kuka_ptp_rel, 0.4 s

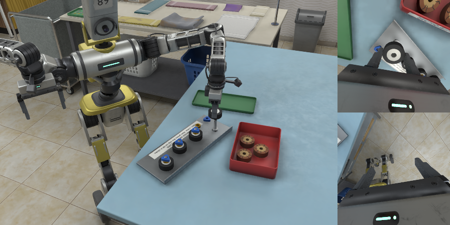R joints -7 129 29 107 132 -94 31, 346 -312 281, 0 0 -100, 0 -100 0, 110. L joints 114 60 -113 98 -78 87 -95, 449 321 110, 0 0 -100, 77 -64 0, 57. Torso joints 375. Base. Camera 1339 -310 891, -73 34 -59, 45 89 -5

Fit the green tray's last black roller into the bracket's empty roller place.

R: PTP_REL {A1 -0.10, A2 0.01, A3 -0.01, A4 -0.08, A5 -0.03, A6 0.03, A7 -0.07}
L: PTP_REL {A1 -1.32, A2 -1.51, A3 0.00, A4 -1.48, A5 -0.17, A6 -1.10, A7 -0.05}
L: GRIP(46.7)
